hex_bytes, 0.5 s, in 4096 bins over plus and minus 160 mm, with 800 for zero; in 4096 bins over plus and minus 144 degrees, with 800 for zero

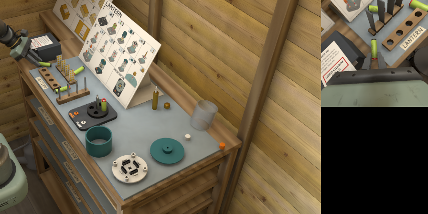R -459 1069 1462, 65 76 6, -8 14 -99, 17. Camera 1100, 5 66 75, 100 -8 0

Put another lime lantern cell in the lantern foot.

94A7BE67D800800800E8F
